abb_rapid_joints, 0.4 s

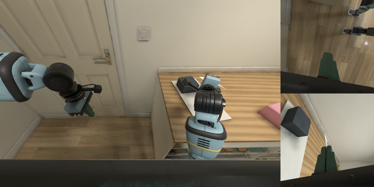R joints 26 -3 -5 133 -36 -77 -73, 493 -319 262, 84 -48 -25, 22 -11 97, 0. L joints 127 54 -121 126 99 -68 -24, 364 226 176, 0 -10 -99, -100 0 0, 0. Torso joints 503. Base. Head 0 46. Camera 113 1 569, 70 0 -72, 0 -100 0
T_ROB_R: MoveAbsJ [25.7,-3.1,-5.3,132.8,-36.2,-77.1,-73.1], vmax, fine, tool0;
T_ROB_R: g_MoveTo 0.3;
T_ROB_L: MoveAbsJ [127.1,54.0,-121.1,125.6,99.2,-68.3,-24.5], vmax, fine, tool0;
T_ROB_L: g_MoveTo 0.0;
Set_torso [502.9];
Set_base [0.0,0.0,0.0];
Set_head [0.1,45.9];

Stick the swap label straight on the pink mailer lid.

T_ROB_R: MoveAbsJ [25.7,-3.0,-5.2,132.7,-36.0,-77.0,-73.1], vmax, fine, tool0;
T_ROB_R: g_MoveTo 0.0;
T_ROB_L: MoveAbsJ [127.1,53.8,-121.1,125.6,99.3,-68.3,-24.4], vmax, fine, tool0;
T_ROB_L: g_MoveTo 0.1;
Set_base [-1.7,-48.8,-0.1];
